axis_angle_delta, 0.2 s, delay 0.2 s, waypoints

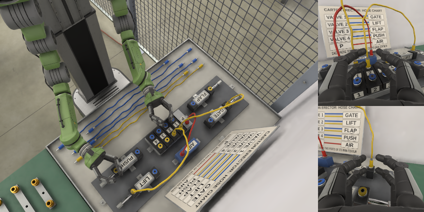R 663 -308 119, 98 18 -1, 18 -98 8, 21, tips 18 -18 147, 18 19 147, -18 18 146, -18 -19 147. L 623 2 119, 96 -27 8, -26 -96 -10, 21, tips 19 19 147, 18 -19 146, -18 -18 146, -18 18 147. Base. Camera 881 -294 1159, -29 28 -91, 67 74 1

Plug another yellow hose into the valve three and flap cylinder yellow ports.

right position: -4.3 0.1 0.3; rotation: -0.87 0.49 0.06 11.7; gripper: 2.1; thumb: 0.0 0.0 0.0; index: 0.0 0.0 0.0; middle: 0.0 0.1 0.0; ring: 0.0 0.1 0.0
left position: -2.3 0.3 0.3; rotation: 0.94 0.11 -0.31 14.1; gripper: 2.1; thumb: 0.0 0.0 0.0; index: 0.0 0.0 0.0; middle: 0.0 0.0 0.1; ring: 0.0 0.0 0.0
base: 0.0 0.0 0.0
